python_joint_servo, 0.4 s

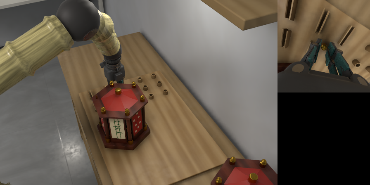R joints 113 6 36 87 -54 -45 -32, 791 14 46, -1 0 -100, 100 -6 -1, 24. Torso joints 642. Base. Camera 274 -974 974, 41 64 -65, 81 -58 -5
arm.servo_j([1.964, 0.111, 0.627, 1.524, -0.943, -0.793, -0.559])
arm.gripper.move(0.024)
torso.move(0.642)
base.move(0.000, 0.000, 0.000)

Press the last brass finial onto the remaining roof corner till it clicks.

arm.servo_j([1.961, 0.109, 0.624, 1.522, -0.944, -0.790, -0.559])
arm.gripper.move(0.000)
